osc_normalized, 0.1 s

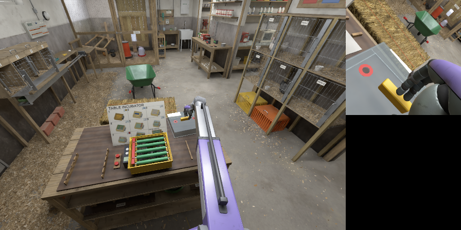R 829 -218 1000, -1 -1 -100, 99 16 -1, 31, tips 15 25 122, 23 70 123, 7 70 123, -8 31 78, -18 32 70. Base. Camera 39 145 1696, 75 -23 -62, -29 -96 0

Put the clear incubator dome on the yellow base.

[0.067, 0.003, -0.002, 0.004, -0.003, -0.070, 0.34, 0.000, 0.000, 0.000, 0.000, 0.000, 0.000, 0.000, 0.000, 0.000, 0.000, 0.000, 0.000, 0.000, 0.000, 0.000, 0.000, 0.000, 0.000]
